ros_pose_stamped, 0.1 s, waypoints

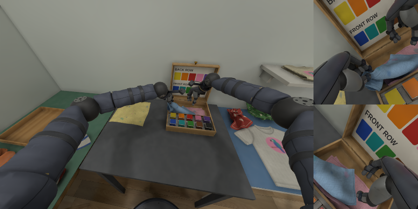R 714 -185 896, -16 5 -99, 96 25 -14, 39, tips 15 20 124, 24 74 125, 6 74 125, -10 40 66, -21 39 60. L 664 -31 912, 7 -17 -98, -99 11 -9, 0, tips 20 -52 120, 30 -57 126, 5 -44 120, -10 -43 56, -22 -42 51. Base. Head 5 42. Camera 134 7 1371, 74 7 -67, 9 -100 0
right_pose: {position: {x: 0.7141, y: -0.1848, z: 0.8957}, orientation: {x: -0.611, y: -0.787, z: 0.028, w: 0.078}}
right_gripper: {position: 0.0391}
right_thumb: {thumb_x: 0.0147, thumb_y: 0.0199, thumb_z: 0.1242}
right_index: {index_x: 0.0239, index_y: 0.0739, index_z: 0.1254}
right_middle: {middle_x: 0.0063, middle_y: 0.0741, middle_z: 0.1255}
right_ring: {ring_x: -0.0099, ring_y: 0.0402, ring_z: 0.0659}
right_little: {little_x: -0.0212, little_y: 0.0390, little_z: 0.0596}
left_pose: {position: {x: 0.6638, y: -0.0307, z: 0.9117}, orientation: {x: 0.663, y: -0.743, z: 0.086, w: 0.032}}
left_gripper: {position: 0.0000}
left_thumb: {thumb_x: 0.0198, thumb_y: -0.0516, thumb_z: 0.1204}
left_index: {index_x: 0.0304, index_y: -0.0574, index_z: 0.1264}
left_middle: {middle_x: 0.0049, middle_y: -0.0436, middle_z: 0.1201}
left_ring: {ring_x: -0.0100, ring_y: -0.0428, ring_z: 0.0560}
left_little: {little_x: -0.0218, little_y: -0.0416, little_z: 0.0512}
base: {forward: 0.0000, left: 0.0000, turn_left: 0.000}
head: {pan: 0.088, tilt: 0.731}

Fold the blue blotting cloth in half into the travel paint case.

right_pose: {position: {x: 0.7143, y: -0.1866, z: 0.8977}, orientation: {x: -0.615, y: -0.784, z: 0.024, w: 0.073}}
right_gripper: {position: 0.0394}
right_thumb: {thumb_x: 0.0150, thumb_y: 0.0210, thumb_z: 0.1242}
right_index: {index_x: 0.0239, index_y: 0.0737, index_z: 0.1254}
right_middle: {middle_x: 0.0063, middle_y: 0.0734, middle_z: 0.1254}
right_ring: {ring_x: -0.0099, ring_y: 0.0402, ring_z: 0.0661}
right_little: {little_x: -0.0210, little_y: 0.0389, little_z: 0.0596}
left_pose: {position: {x: 0.6584, y: -0.0260, z: 0.9217}, orientation: {x: 0.663, y: -0.743, z: 0.086, w: 0.032}}
left_thumb: {thumb_x: 0.0198, thumb_y: -0.0734, thumb_z: 0.1073}
left_index: {index_x: 0.0199, index_y: -0.0369, index_z: 0.1174}
left_middle: {middle_x: 0.0046, middle_y: -0.0403, middle_z: 0.1171}
left_ring: {ring_x: -0.0102, ring_y: -0.0431, ring_z: 0.0558}
left_little: {little_x: -0.0212, little_y: -0.0409, little_z: 0.0514}
base: {forward: -0.0001, left: 0.0000, turn_left: 0.001}
head: {pan: 0.105, tilt: 0.731}
